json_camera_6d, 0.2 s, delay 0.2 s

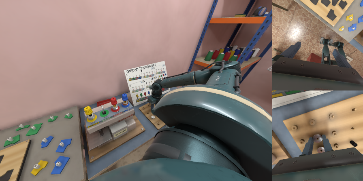R 137 134 693, 0 81 59, 86 -30 41, 31. L -436 276 11, 0 80 60, 63 -47 62, 110. Base. Head -51 37. Camera 1339, 0 -80 -60
{"right": {"position": [0.137, 0.134, 0.693], "rotation": [-0.513, -0.509, 0.691, 0.858, -0.303, 0.414], "gripper": 0.031}, "left": {"position": [-0.436, 0.276, 0.011], "rotation": [-0.777, -0.380, 0.502, 0.629, -0.468, 0.620], "gripper": 0.110}, "base": [0.000, 0.000, 0.000], "head": [-0.890, 0.647]}

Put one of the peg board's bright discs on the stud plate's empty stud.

{"right": {"position": [0.136, 0.098, 0.665], "rotation": [-0.513, -0.515, 0.687, 0.858, -0.307, 0.411], "gripper": 0.025}, "left": {"position": [-0.436, 0.276, 0.011], "rotation": [-0.777, -0.380, 0.502, 0.629, -0.468, 0.620], "gripper": 0.110}, "base": [0.000, 0.000, 0.000], "head": [-0.888, 0.647]}
